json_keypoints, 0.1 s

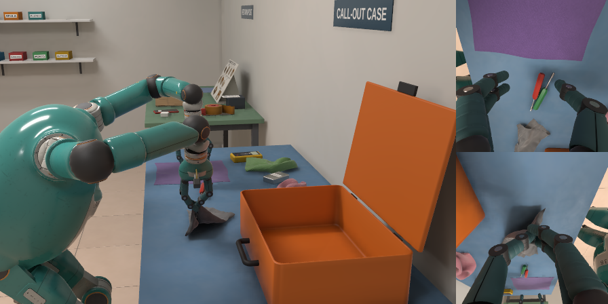R 441 -290 904, 0 25 -97, -100 0 0, 0, tips 0 -3 146, 12 1 147, -12 6 148. L 470 153 904, 0 -1 -100, 100 1 0, 74, tips 0 46 145, 12 -45 147, -12 -45 147. Base. Camera 346 -1591 1419, 13 95 -27, 99 -14 -1
{"right": {"points": [440.5, -320.4, 1019.6, 450.8, -290.2, 903.5, 430.8, -290.2, 903.5], "thumb": [0.0, -3.0, 145.8], "index": [11.5, 1.0, 147.2], "middle": [-11.5, 5.8, 147.6]}, "left": {"points": [470.0, 153.3, 1024.0, 517.4, 153.3, 904.1, 423.0, 152.1, 903.9], "thumb": [0.0, 46.5, 145.5], "index": [11.5, -45.2, 146.7], "middle": [-11.5, -45.0, 146.5]}, "base": [0.0, 0.0, 0.000]}

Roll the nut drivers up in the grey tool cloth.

{"right": {"points": [439.1, -327.0, 1007.7, 449.6, -296.9, 891.6, 429.2, -296.8, 891.6], "thumb": [0.0, 11.4, 138.3], "index": [11.5, -10.0, 141.8], "middle": [-11.5, -6.9, 141.7]}, "left": {"points": [470.0, 153.3, 1024.0, 517.8, 153.3, 904.1, 422.7, 152.1, 903.9], "thumb": [0.0, 46.2, 145.3], "index": [11.5, -45.3, 146.3], "middle": [-11.5, -45.2, 146.4]}}
